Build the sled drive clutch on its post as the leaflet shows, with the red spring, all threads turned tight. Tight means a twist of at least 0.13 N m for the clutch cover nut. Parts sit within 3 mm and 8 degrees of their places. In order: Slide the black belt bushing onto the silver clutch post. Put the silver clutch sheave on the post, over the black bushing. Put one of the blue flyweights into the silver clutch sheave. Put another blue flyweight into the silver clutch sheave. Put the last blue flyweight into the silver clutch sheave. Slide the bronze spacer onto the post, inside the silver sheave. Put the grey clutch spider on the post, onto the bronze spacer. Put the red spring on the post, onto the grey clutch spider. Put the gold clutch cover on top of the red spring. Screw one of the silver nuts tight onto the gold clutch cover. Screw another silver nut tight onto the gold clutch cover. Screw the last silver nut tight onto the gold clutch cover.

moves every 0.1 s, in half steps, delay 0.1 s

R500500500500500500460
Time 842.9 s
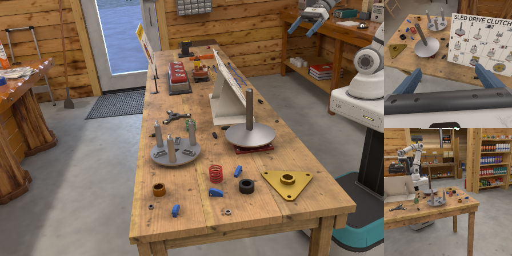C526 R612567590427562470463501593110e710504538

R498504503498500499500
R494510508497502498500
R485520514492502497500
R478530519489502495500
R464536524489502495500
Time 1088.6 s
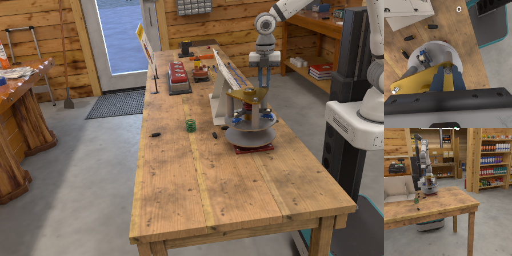C526 R561601529499600501594501466016e644500518

R500500500500612500500
R500500500500610500500
R500500500500610500500
R500500500500612500500
R500500500500612500500
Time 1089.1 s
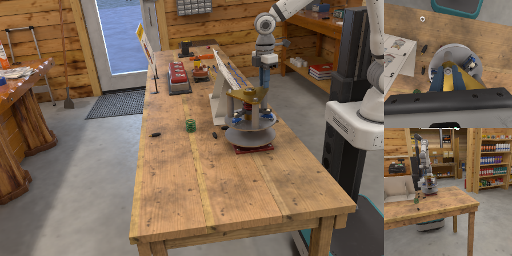C526 R561601529499600500522500403016e643500518

R500500500500612500500
R500500500500612500500
R500500500500612500500
R500500500500610500500
R500500500500610500500
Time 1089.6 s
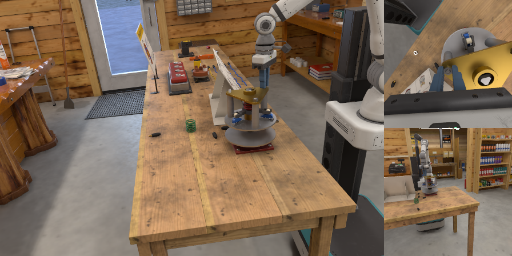C526 R561601529499600500430500429016e643500518

R500500500500612500500
R500500500500612500500
R500500500500610500500
R500500500500610500500
R500500500500612500500
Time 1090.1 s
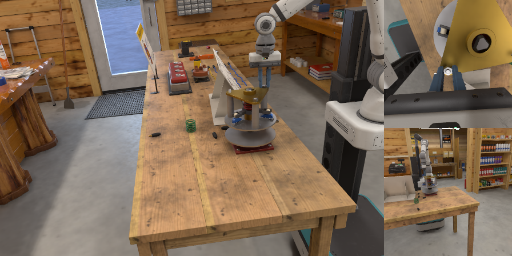C526 R561601529499600500402499519016e644500518

R500500500500612500500
R500500500500612500500
R500500500500608500500
R500500500500590500500
R500500500500568500500
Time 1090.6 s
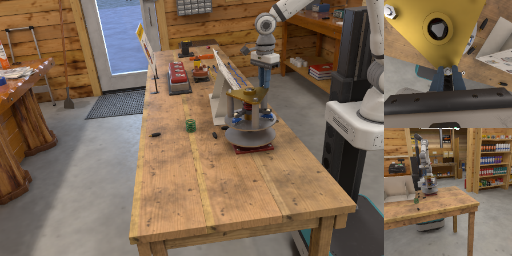C526 R561601529499600500461499592016e644500518

R500500500500540500500
hold
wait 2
R500500500500500500510
hold
hold
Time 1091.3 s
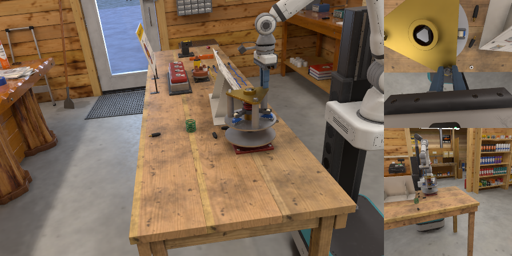C526 R561601529499600500484500599016e644500518

hold
hold
hold
R500500500500486500500
R500500500500460500500
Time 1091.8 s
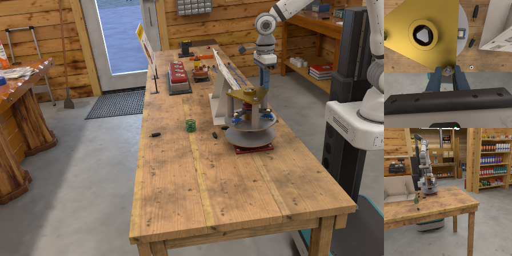C526 R561602529499600500483500599026e644500518

R500500500500432500500
R500500500500408500500
R500500500500394500500
R500498500500388500500
R500498500500388500500
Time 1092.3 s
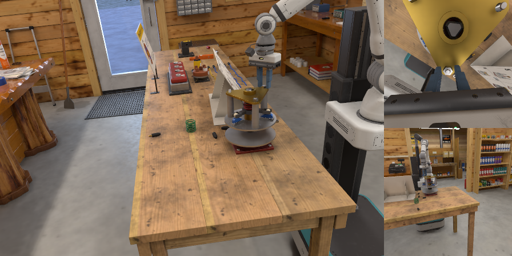C526 R561602529499600500422499562026e644500518

R500500500500388500500
R500500500500390500500
R500500500500390500500
R500500500500388500500
R500500500500388500500
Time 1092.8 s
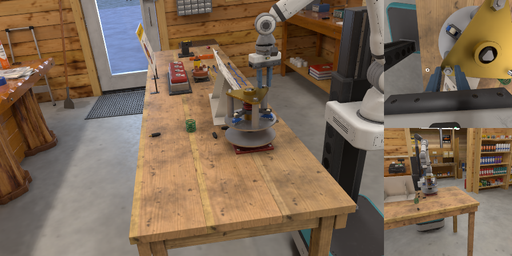C526 R561601529499600500405499469026e644500518

R500500500500388500500
R500500500500388500500
R500500500500390500500
R500500500500390500500
R500498500500388500500
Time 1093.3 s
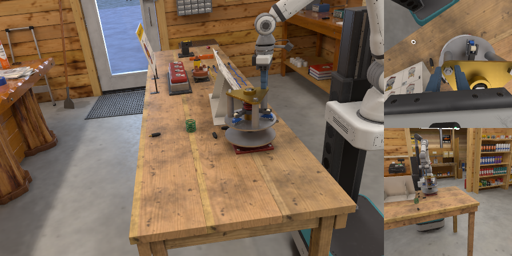C526 R561602529499600500475500403026e643500518

R500498500502388501500
R500500500502388501500
R501500498500388500500
R500500500500390500500
R500500500500390500500
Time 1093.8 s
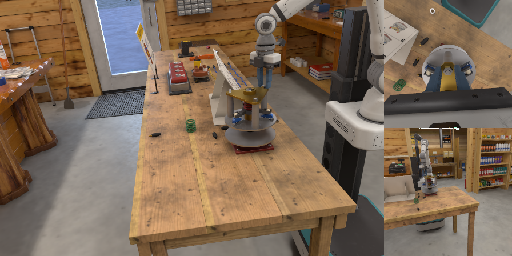C526 R562601529499600500568501427026e644500518

R500500500500388500500
R500500500500388500500
R500500500500388500500
R500500500500390500500
R500500500500400500500
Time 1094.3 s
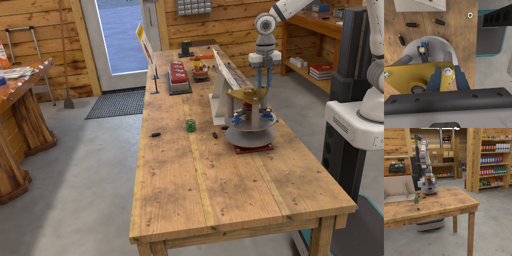C526 R562602529499600500599501517026e644500518

R500498500502418501500
R500498500502446501500
R501500498500474500500
hold
R500500500
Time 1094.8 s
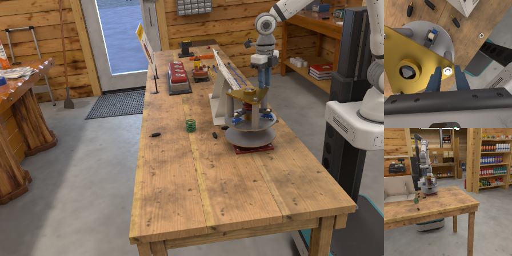C526 R562602529499600500577500564026e644500518

hold
R500500500500502500474
hold
R500500500500500500500
hold
hold
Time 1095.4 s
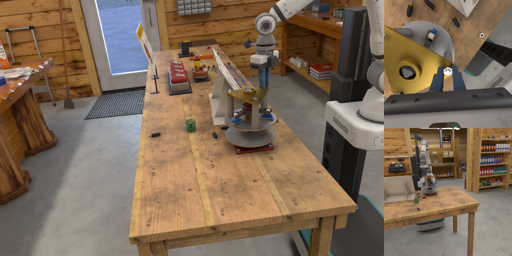C526 R561602529499600500577500563016e644500518

hold
R500498500500514500500
R500500500500540500500
R500500500500568500500
R500500500500590500500
R500500500500604500500
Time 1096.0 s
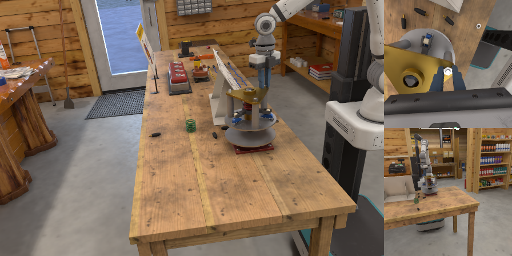C526 R561602529499600500594501534016e643500518

R500500500500608500500
R500500500500610500500
R500500500500610500500
R500500500500610500500
R500500500500610500500
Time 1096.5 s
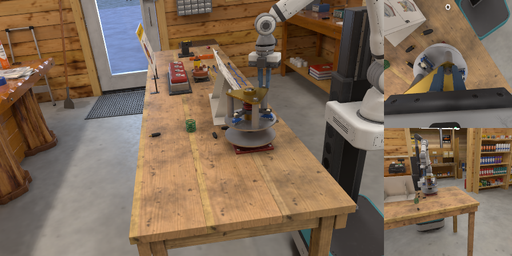C526 R561602529499600500581501441016e643500518

R500500500500610500500
R500500500500610500500
R500500500500610500500
R500500500500610500500
R500500500500610500500
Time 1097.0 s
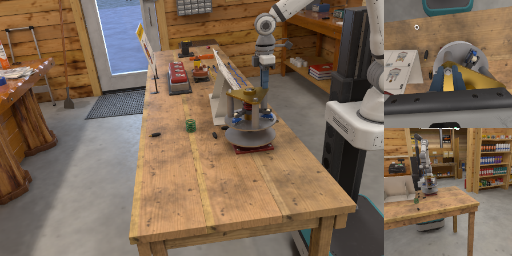C526 R561602529499600500496500400016e643500518

R500500500500610500500
R500500500500608500500
R500500500500608500500
R500500500500610500500
R500500500500610500500
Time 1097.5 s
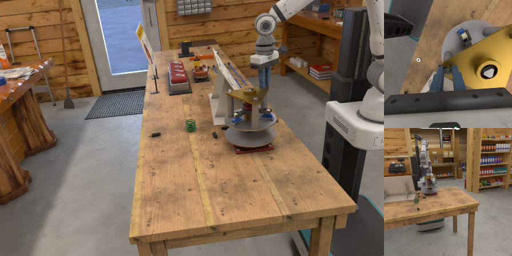C526 R561602529499600500415499447016e643500518

R500500500500598500500
R500500500500574500500
R500500500500554500500
R500500500500542500500
R500500500500536500500
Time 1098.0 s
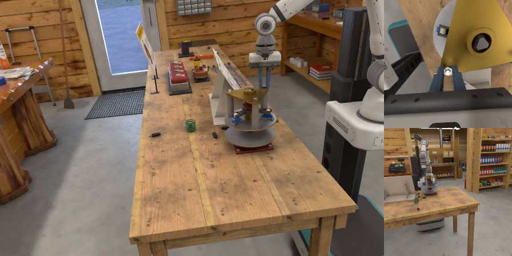C526 R561602529499600500401499515016e643500518

R500498500500532500500
R500498500500530500500
R500498500500526500500
R500498500500522500500
R500498500500518500500
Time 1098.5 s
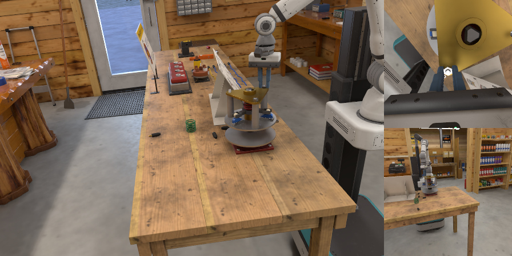C526 R561602529499600500408499540016e643500518

R500498500500516500500
R500498500500514500500
R500498500500510500500
R500498500500506500500
hold
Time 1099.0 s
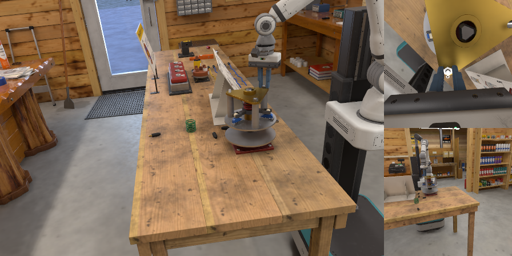C526 R561602529499600500413499550016e643500518

hold
R500498500500502500512
hold
hold
R500500500
hold
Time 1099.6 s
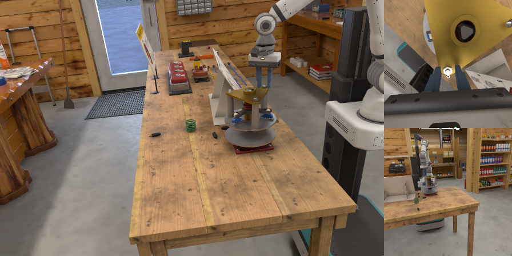C526 R561602529499600500414499551028e643500518

hold
R500498500
R500492500
R500480500501498503500
R498466499502494508500
R497450501504488515500
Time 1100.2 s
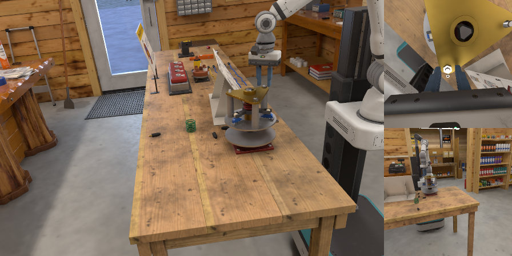C526 R561599529498600500414498550028e644500518

R494436501505482521508
R493424503507474529500
R495420504512468535500
R501436513516464537500
R505462521519462535500
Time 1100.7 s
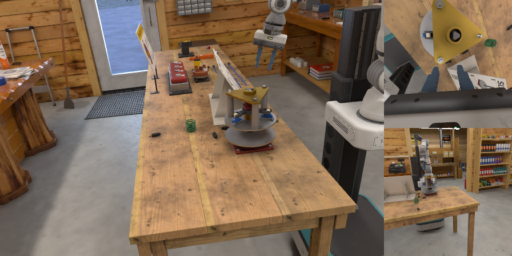C526 R560581530473596505408473530036e661497516

R510498531524462529500
R518528537527464521500
R529562546526466508500
R536586554526466498500
R538604558524468490500
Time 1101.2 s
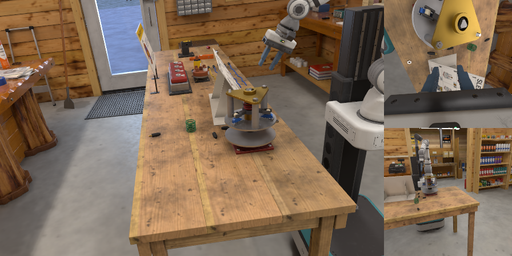C526 R565587539454588511411455491036e674496513

R542610556521468483500
R545612555515468474500
R544614552510466468500
R540616544506464463500
R537618538502462462500
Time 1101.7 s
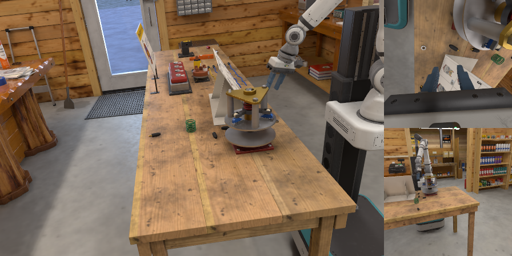C526 R575616554468594512412475459036e659497519

R532610532498462464500
R527602524495464468500
R519584515494468474500
R513568509492474480500
R508546506493482485500
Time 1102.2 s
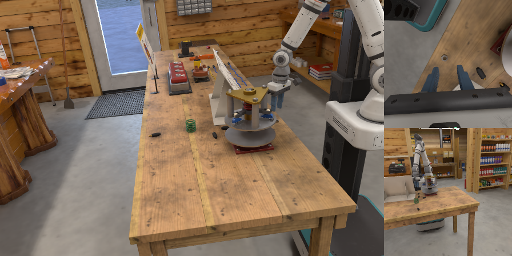C526 R582642561493600503426497433036e633506534

R506530502497488491500
R503514499
hold
R500498500500500500500
hold
